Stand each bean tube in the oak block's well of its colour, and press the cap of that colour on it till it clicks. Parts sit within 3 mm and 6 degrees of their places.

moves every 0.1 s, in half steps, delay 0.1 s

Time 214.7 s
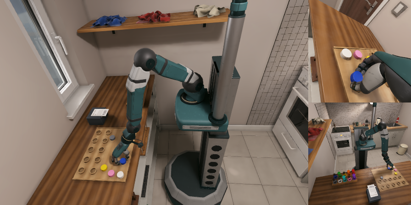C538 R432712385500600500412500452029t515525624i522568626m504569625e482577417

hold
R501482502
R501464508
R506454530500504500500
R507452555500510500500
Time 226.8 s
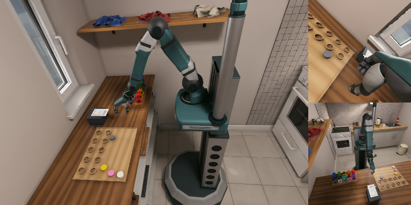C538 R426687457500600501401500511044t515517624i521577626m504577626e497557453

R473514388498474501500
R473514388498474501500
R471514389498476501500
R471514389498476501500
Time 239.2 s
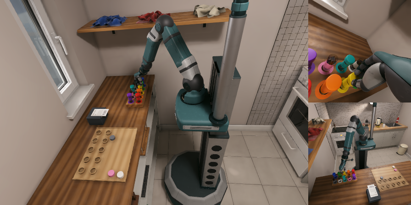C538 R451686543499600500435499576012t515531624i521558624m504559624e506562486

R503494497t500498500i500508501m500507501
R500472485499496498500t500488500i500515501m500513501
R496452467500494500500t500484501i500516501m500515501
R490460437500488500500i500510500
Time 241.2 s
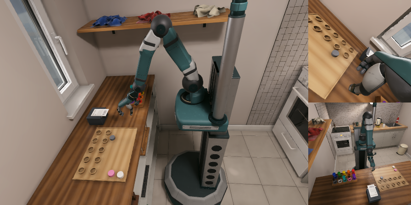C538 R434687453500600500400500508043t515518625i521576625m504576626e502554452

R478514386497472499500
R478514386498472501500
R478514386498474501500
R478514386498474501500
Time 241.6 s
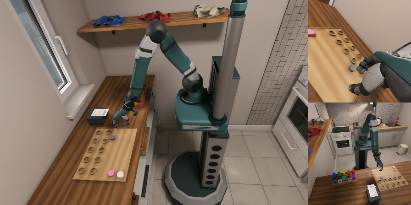C538 R429690430500600500401500486043t515518625i521576625m504576626e496557444

R478514386500474500500
R478516386500476500500
R478514386498478501500
R479514388498480501500
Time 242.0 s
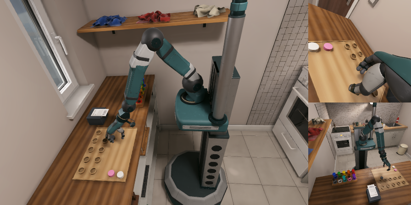C538 R424693406500600500405500468043t515518625i521576625m504576626e491562433

R479516388498480501500
R479518388498480501500
R481520393498482501500
R484526407498486501500
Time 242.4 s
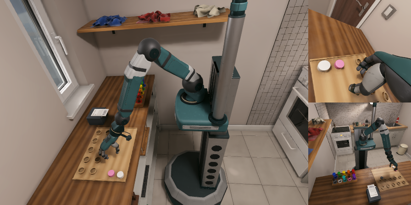C538 R419697380500600500412500453043t515518625i521576625m504576626e486571420

R487530423498488501500
R491530450
R495526472500496500500
R499516487
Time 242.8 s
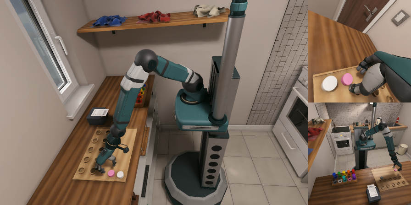C538 R417703369500600500415500448043t515518625i521576625m504576626e483577414

hold
hold
hold
R506510498
R509522496
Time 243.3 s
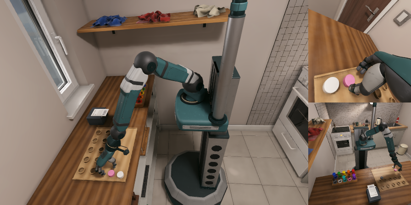C538 R417704368500600500415500447043t515518625i521576625m504576626e482579413

R506528498500500500500
R502530499
R500526500
R500520500
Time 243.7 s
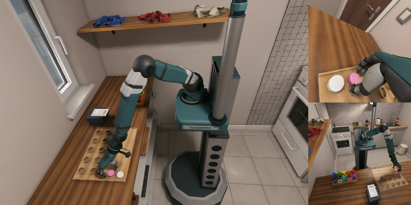C538 R418710367500600500415500447043t515518625i521576625m504576626e480582411

hold
R500504500
R500500500
Rt500507500i500495500m500495500
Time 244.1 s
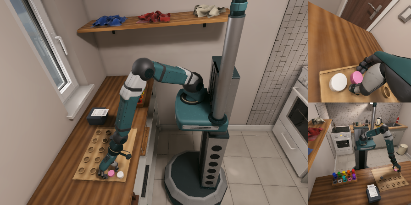C538 R418713367500600500415500447043t515518625i521576625m504576625e479584410

hold
Rt500506500m500495500
Rt500505500i500496500m500495500
Rt500505500i500496500m500495500
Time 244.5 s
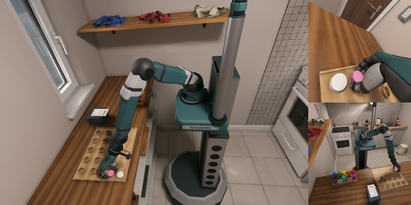C538 R418712367500600500415500447032t515524625i521571625m504570626e479584410

Rt500500499i500498500m500499500
Rt500505499m500499499
Rt500509498i500497499m500498499
hold
Rt501509498i500495499m500496499
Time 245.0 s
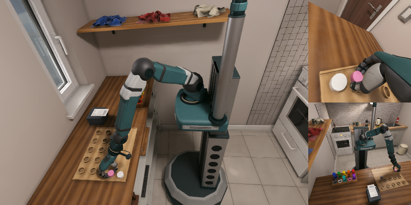C538 R418713367500600500415500447030t515525624i521570625m504570626e479584410

Rt501508498
hold
hold
R501482502
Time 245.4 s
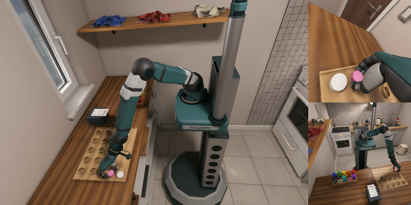C538 R418713367500600500415500447029t515526624i522570625m504570626e479584410

R501462508
R504452533500504500500
R507452560500510500500
R507458583500514500500
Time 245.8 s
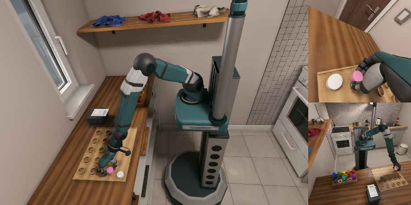C538 R419706370500600500414500448029t515526624i522570625m504570626e482579413

R508468600500518500500
R509476608500520500500
R510482612502520499500
R510484612502522499500
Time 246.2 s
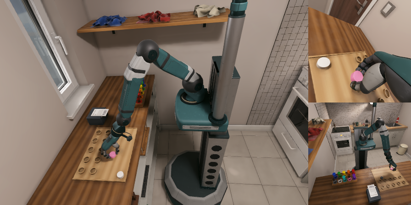C538 R421698391500600499408499460029t515526624i522570625m504570626e486569424

R508484613502524499500
R509482615502524499500
R509482615502524499500
R509484615500526500500
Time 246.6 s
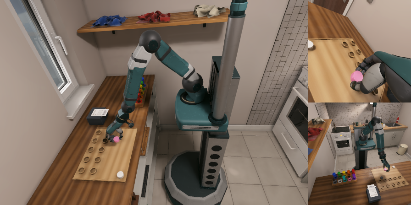C538 R423695414500600499403500476029t515526624i522570625m504570626e489563435

R509484615500526500500
R507484616502526499500
R508484617502528499500
R510482617502528499500
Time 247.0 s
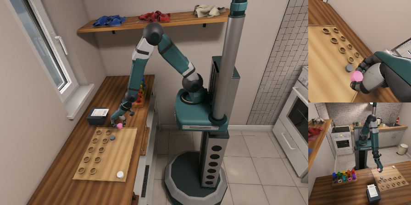C538 R425691438500600499400500496029t515526624i522570625m504570626e493559446

R512484616502528499500
R510484617502528499500
R510484617502528499500
R510482617502528499500
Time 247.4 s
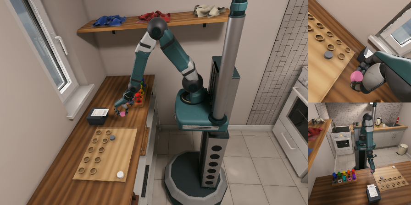C538 R427687462500600499401500517029t515526624i522570625m504570626e498557455

R511482618502528499500
R511482618502528499500
R510484617502526499500
R513484618502526499500
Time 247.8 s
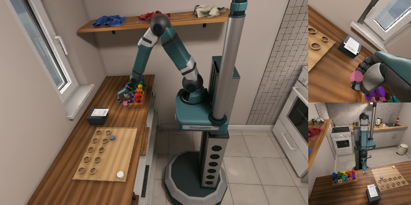C538 R430683486500600499407500537029t515526624i522570625m504570626e501556463

R513484618502524499500
R512486616502524499500
R511490614502522499500
R511498603503520501500
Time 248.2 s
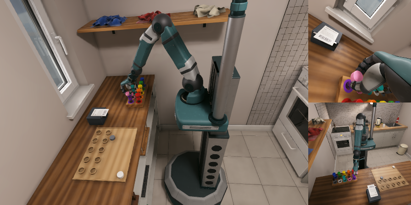C538 R432680510500600499415501553029t515526624i522570625m504570626e503557471

R511506586503516501500
R509516559502510499500
R505522535500506500500
R502516516
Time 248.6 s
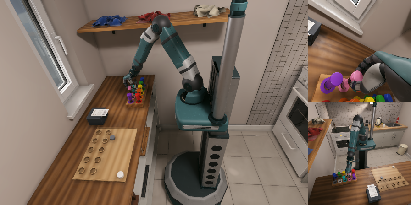C538 R433681528500600500422500563029t515526624i522570625m504570626e502560478

hold
hold
hold
R500508500502498499500
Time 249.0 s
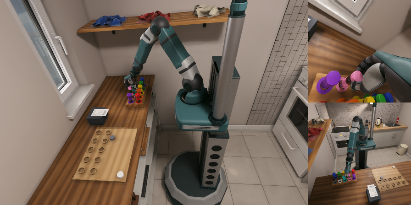C538 R434683530500600500423500564029t515526624i522570625m504570626e501562480

R499514498
R499512498
R500508500
R500508500
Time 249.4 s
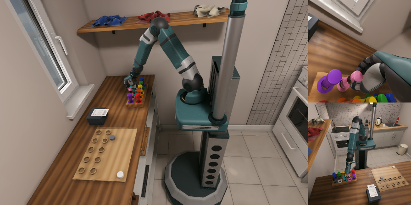C538 R433685530500600500422500563029t515526624i522570625m504570626e500563481

R500510500
R500512500
R500514500
R500510500
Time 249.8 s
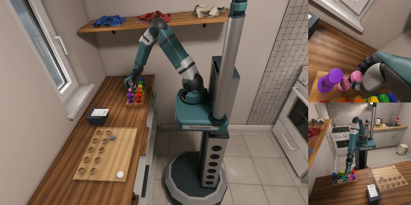C538 R434688530500600500422500563029t515526624i522570625m504570626e499564482

hold
R500500500
hold
Rt500505499i499496499m500497499
Rt500502500i500499500m500499500
Rt500499500i500501500m500501500
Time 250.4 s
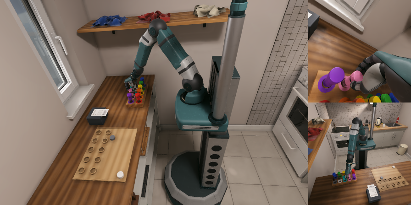C538 R433689530500600500422500563029t515525624i521570625m504570626e498565482

Rt500497500i500504500m500504500
Rt500496500i500505500m500505500
hold
Rt500497500i500501500
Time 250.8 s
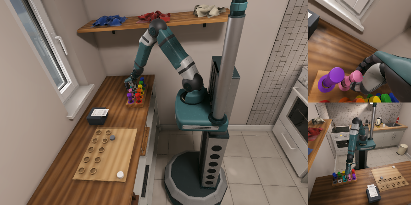C538 R433689530500600500422500563036t515522624i521573625m504573626e498565482

hold
R500498500
R500490500
R500480500
R500478500m500499500
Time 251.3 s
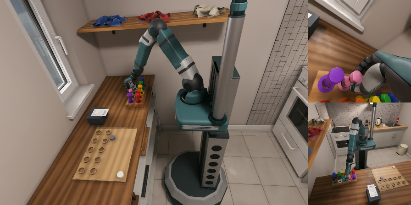C538 R433688530500600500422500563040t515520624i521574625m504575626e498564482

R501482502
R499490503
hold
hold
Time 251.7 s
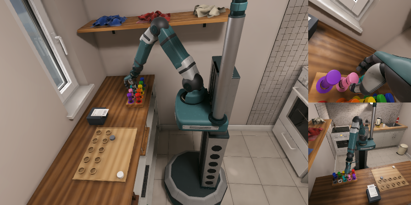C538 R433684530500600500422500563040t515519624i521574625m504574626e500562480

Rt500506500i500494500m500493500
Rt500512500i500488500m500487500
Rt500512500i500488500m500488499
Rt500504500i500495500m500494499
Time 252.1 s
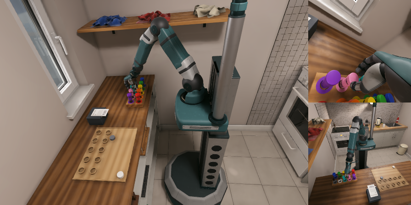C538 R433684530500600500422500563023t515527624i521566626m504565626e500562480

Rt500503500i500496500m500497500
Rt500502499i500497499m500499500
Rt501516495i499489496m500494498
Rt500506499i499496499m500498499
Rt501513496i499492498m500495498
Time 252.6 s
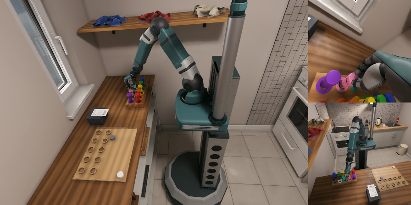C538 R433684530500600500422500563003t516539622i521555623m504558624e500562480

R500506500t499492502i500506502m500503501
R500512500t499492502i501506502
R500514500
R502518499t500496502
